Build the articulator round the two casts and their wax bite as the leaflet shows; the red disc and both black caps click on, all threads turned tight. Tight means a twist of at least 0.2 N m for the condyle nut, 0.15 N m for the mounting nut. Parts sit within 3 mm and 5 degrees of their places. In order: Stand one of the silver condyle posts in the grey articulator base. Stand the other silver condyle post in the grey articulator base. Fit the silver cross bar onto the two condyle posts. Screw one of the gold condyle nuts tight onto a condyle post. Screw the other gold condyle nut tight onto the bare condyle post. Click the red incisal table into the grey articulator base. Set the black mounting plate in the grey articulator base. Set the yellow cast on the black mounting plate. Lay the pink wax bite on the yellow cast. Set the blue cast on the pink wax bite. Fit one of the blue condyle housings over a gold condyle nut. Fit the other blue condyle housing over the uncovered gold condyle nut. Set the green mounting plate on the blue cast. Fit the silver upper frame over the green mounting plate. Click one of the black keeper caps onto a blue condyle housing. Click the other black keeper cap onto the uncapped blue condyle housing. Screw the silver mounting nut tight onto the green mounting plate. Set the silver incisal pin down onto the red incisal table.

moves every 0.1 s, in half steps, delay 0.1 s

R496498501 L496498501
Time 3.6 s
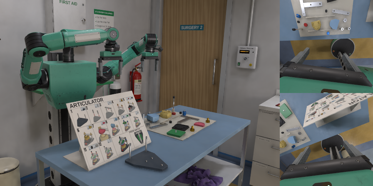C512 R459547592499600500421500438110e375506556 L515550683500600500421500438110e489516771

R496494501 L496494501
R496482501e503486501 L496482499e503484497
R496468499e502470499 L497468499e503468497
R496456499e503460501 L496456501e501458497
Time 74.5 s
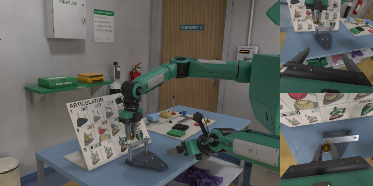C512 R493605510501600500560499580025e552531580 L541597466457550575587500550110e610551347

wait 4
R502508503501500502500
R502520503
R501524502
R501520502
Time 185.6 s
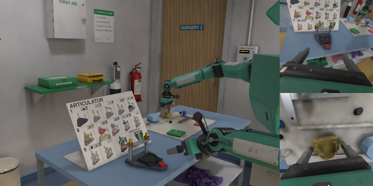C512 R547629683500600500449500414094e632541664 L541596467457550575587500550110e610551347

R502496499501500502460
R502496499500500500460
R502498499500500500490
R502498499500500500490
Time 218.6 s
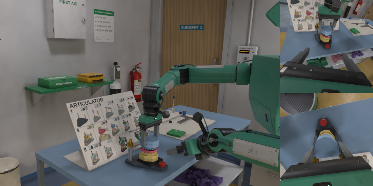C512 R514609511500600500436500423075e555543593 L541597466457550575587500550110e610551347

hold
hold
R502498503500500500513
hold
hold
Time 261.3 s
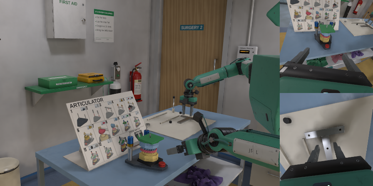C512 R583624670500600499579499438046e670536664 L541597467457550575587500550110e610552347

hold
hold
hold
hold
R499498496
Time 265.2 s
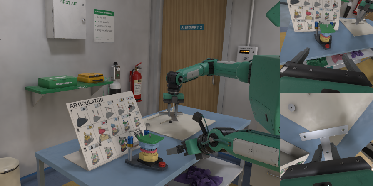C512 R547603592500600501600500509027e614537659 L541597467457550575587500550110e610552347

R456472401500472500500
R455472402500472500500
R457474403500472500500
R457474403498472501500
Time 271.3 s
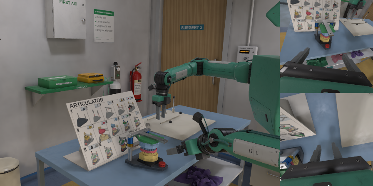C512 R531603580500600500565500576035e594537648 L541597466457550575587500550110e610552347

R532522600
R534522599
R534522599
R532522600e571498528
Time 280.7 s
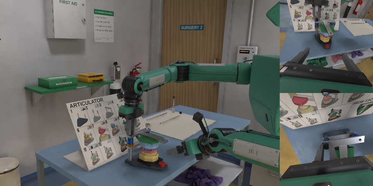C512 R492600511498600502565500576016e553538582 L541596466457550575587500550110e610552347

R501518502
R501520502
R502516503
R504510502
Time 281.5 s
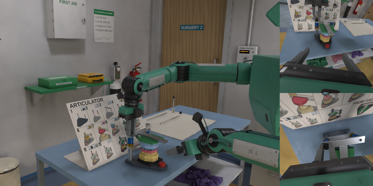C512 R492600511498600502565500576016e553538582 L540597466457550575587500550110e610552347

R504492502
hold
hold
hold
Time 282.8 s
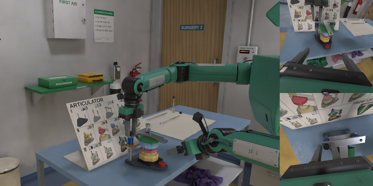C512 R492600511498600502565500576029e553538582 L541597466457550575587500550110e610552347

R511446519500506500500
R523456550500514500500e511470549
R538482581500524500500
R544494599498532501500
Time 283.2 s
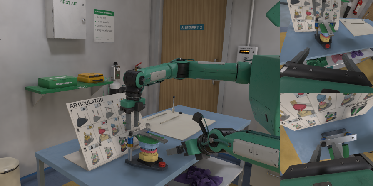C512 R495593516498600502569499573035e554533588 L541597466457550575587500550110e610552347

R543500602497532500500
R545500601499532498500
R547500599500532500500
R545500598500532500500
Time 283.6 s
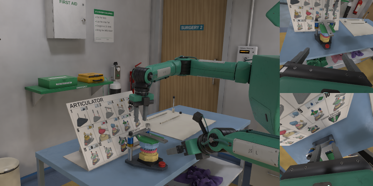C512 R504593537498600502584501554035e562532610 L541596466457550575587500550110e610552347

R545502601499532498500
R545502601499532498500
R545500601499532498500
R545500601500532500500
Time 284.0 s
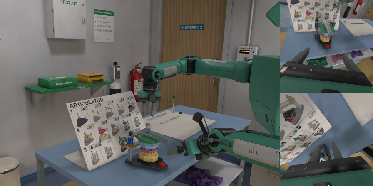C512 R512593556498600501594501535035e574533629 L541597466457550575587500550110e610552347

R545500598500532500500e571494568
R545500598499532498500
R544498599499532498500
R544500599500532500500
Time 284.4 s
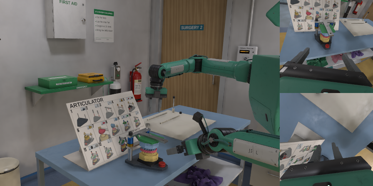C512 R523593581499600501600501508035e590532645 L541596466457550575587500550110e610551347

R544500599500532500500
R544500596500532500500
R544500596500532500500
R544500596500530500500
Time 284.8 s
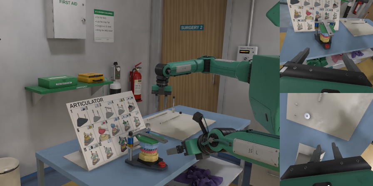C512 R532593602499600501599501483035e609534656 L541596467457550575587500550110e610552347

R545500598500532500500
R545500598500532500500
R544500596500532500500
R544500596500532500500
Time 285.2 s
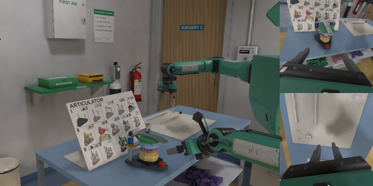C512 R542594624499600501591501460035e627535663 L541596467457550575587500550110e610552347

R544500596499532498500
R544500596500532497500
R544500596502530499500
R544498596500530500500
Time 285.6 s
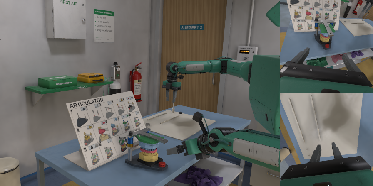C512 R551594645500600500579500438035e642536665 L541596467457550575587500550110e610552347

R544498596500532500500
R544498596500532500500
R544500596500532500500
R544500596500532500500
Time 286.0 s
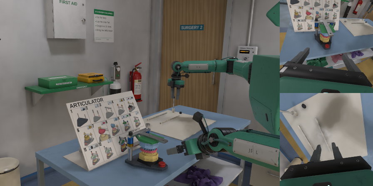C512 R560594665500600500564500423035e654536666 L541596467457550575587500550110e610552347

R544498596502532499500
R543498595502530499500
R545500593501530502500
R543506587501530502500
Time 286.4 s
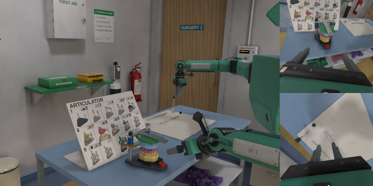C512 R569594686500600500543499410035e660536665 L541596467457550575587500550110e610552347

R536514578502526499500
R524532551502518499500
R513550525
R506558508501502502500
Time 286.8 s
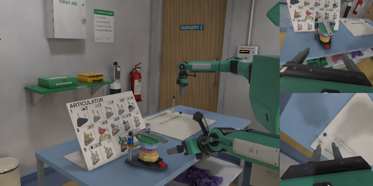C512 R577597705500600499524499403035e661536665 L541596467457550575587500550110e610552347

R503560500
R500562497
R500560497
R500554497502500499500
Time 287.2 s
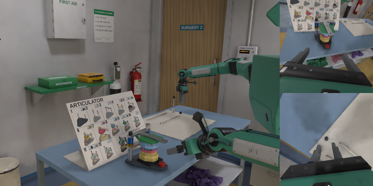C512 R578613707500600499521500402035e659536665 L541596467457550575587500550110e610552347

R500542497
R502522496
R503504498
hold
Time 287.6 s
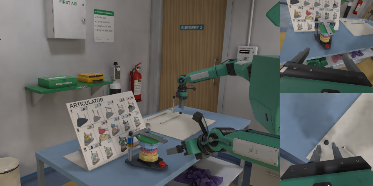C512 R578623707501600500521500402035e656537666 L541596467457550575587500550110e610552347

R502496499
hold
hold
R500498497
R501496494
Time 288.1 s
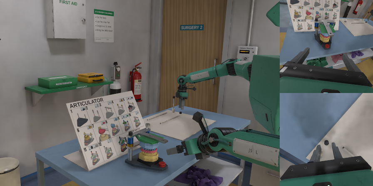C512 R578623707500600500521500402035e656537666 L541596467457550575587500550110e610552347

R501496494
hold
hold
R499518498
R499536498
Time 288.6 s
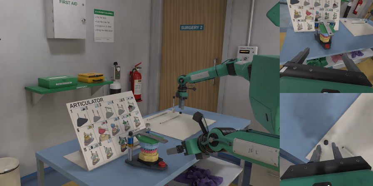C512 R578623706500600500521500402035e656537666 L541596467457550575587500550110e610552347

R500538500
R502530499
R503516498
R502502499
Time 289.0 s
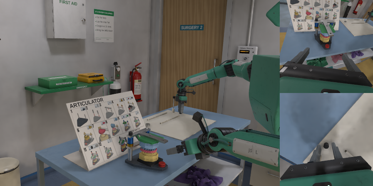C512 R577630707501600500521500402035e653539666 L541596467457550575587500550110e610552347

hold
R502496499501500502464
hold
R503498498
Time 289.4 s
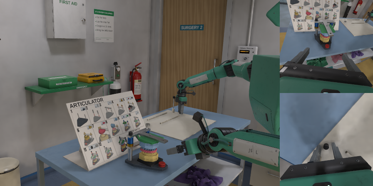C512 R577631707500600500521500402035e653539666 L541596467457550575587500550110e610552347

hold
hold
hold
hold
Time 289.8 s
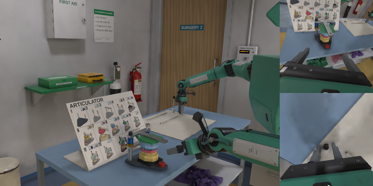C512 R578631707500600500521500402035e653539666 L541596467457550575587500550110e610552347

hold
hold
hold
R500466497
R500436497
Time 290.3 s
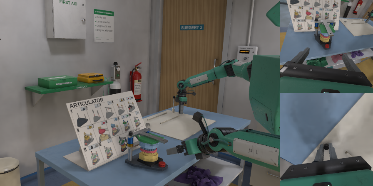C512 R578631706500600500521500402016e653539666 L541596467457550575587500550110e610552347

R503418498
R504412499
R500408497
R499410496
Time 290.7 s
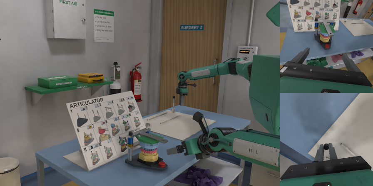C512 R578613707500600501521501402016e658536666 L541596467457550575587500550110e610552347

R496414483499496498500
R491424467499488498500
R479450436500478500500
R468478410500468500500
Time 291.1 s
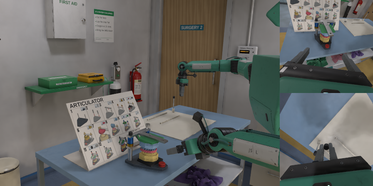C512 R576596701500600500528500404016e661535665 L541596467457550575587500550110e610552347

R461492398500464500500
R460496396498462501500
R463494396497462500500
R464494398499464498500
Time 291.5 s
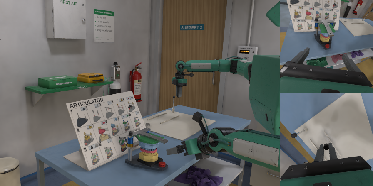C512 R567594680500600501553501415016e660535665 L541597467457550575587500550110e610552347

R463496396500464500500
R464496398498464501500
R462496399498462501500
R462496399500462500500e444504501
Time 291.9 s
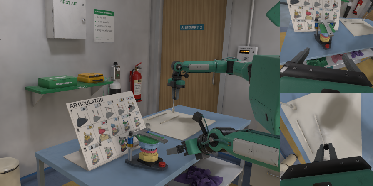C512 R559593657500600500575500433016e652537666 L541596467457550575587500550110e610552347

R463496396500464500500e437502498
R463494396500464500500e433502496
R464494398500464500500
R464494398500464500500
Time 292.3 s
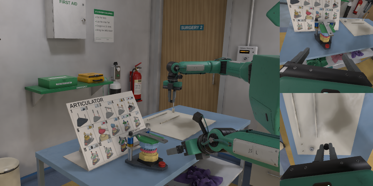C512 R551593637500600501589500454016e640537665 L541597467457550575587500550110e610552347

R462496399497464500500
R461496398498462501500
R464496398500462500500
R464496398500464500500e413504468
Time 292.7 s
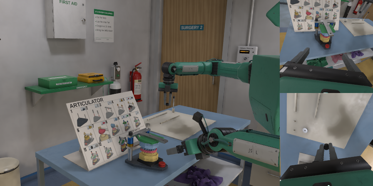C512 R542592615500600500598500481016e623539661 L541596467457550575587500550110e610552347

R464494398500464500500e412502462
R464494398500462500500e414502458
R462496399498462501500e413504451
R462496399498464501500e414502446
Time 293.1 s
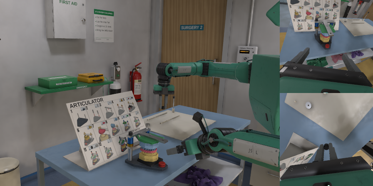C512 R533592590500600500599499513016e603540653 L541596466457550575587500550110e610551347

R464496398500464500500e415502440
R463494401500464500500e420498437
R463494401498464501500
R464496398498464501500
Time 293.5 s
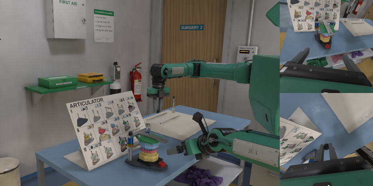C512 R525591570501600500593499537016e585540640 L541597466457550575587500550110e610552347

R465496400501462502500
R465496402501462502500
R466496404498466501500
R469498412498468501500
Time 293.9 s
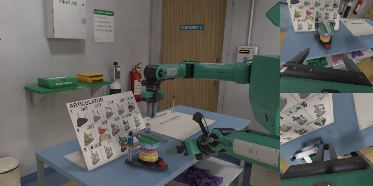C512 R515591545501600501576499565016e570540623 L541597466457550575587500550110e610552347

R478508435498476501500
R486516460498484501500
R494512482
hold
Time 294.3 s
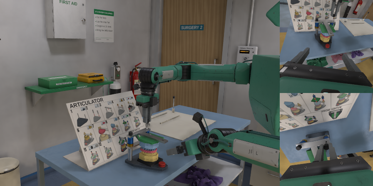C512 R510593532501600500565500576016e562541610 L541597466457550575587500550110e610551347

hold
hold
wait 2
R503498505
hold
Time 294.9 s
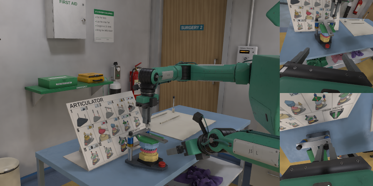C512 R510593532500600500565500576016e561541609 L541597466457550575587500550110e610551347

R503500505
hold
hold
hold
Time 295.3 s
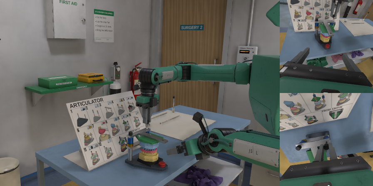C512 R510593532500600500565500576016e562541610 L541597466457550575587500550110e610551347

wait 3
R503508500502500503500
R503518500
R504522502502498503500
R502518503
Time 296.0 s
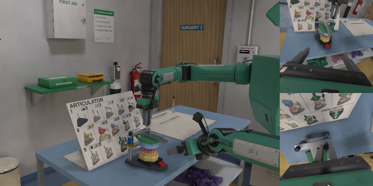C512 R510596532499600501565500576016e562542610 L541597466457550575587500550110e610551347

R502516503
R502514503
hold
R503500500
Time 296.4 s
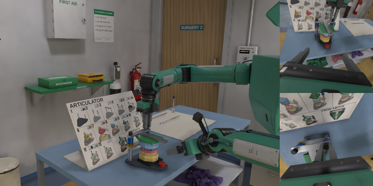C512 R510600532498600501564500577016e562544610 L541597466457550575587500550110e610551347

hold
hold
R501504502
R501510502
R502514503
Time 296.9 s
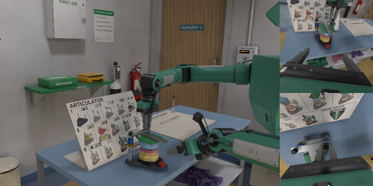C512 R510600532498600501564500577016e562544610 L541597466457550575587500550110e610551347

R502518503
R502520503
hold
R502512503
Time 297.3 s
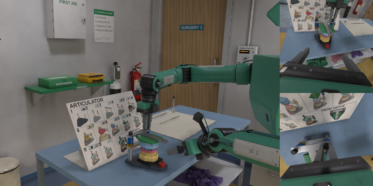C512 R510600532497600501564501577016e562544610 L541596466457550575587500550110e610552347

R502504503
R504498502
R504492502
R504490502
hold
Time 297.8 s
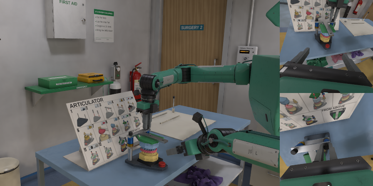C512 R510600532498600501564500577016e562544610 L540597466457550575587500550110e610552347

hold
hold
R502502503
R502506503500500500513
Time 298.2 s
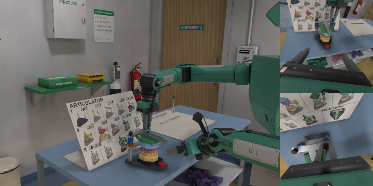C512 R510599532498600501564500577016e562544610 L541597466457550575587500550110e610551347

hold
hold
hold
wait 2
R506470505500500500517 L495494523499494498496
